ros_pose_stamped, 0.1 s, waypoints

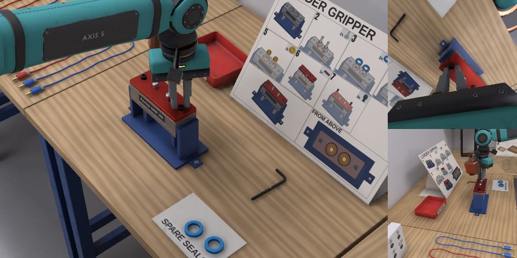R 542 1 136, 0 0 -100, -87 50 0, 14. Camera -19 -731 956, 45 56 -70, 77 -63 0
pose: {position: {x: 0.5424, y: 0.0012, z: 0.1362}, orientation: {x: 0.501, y: -0.866, z: 0.002, w: 0.000}}
gripper: {position: 0.0143}

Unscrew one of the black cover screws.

pose: {position: {x: 0.5386, y: -0.0121, z: 0.1363}, orientation: {x: 0.500, y: -0.866, z: 0.001, w: -0.001}}
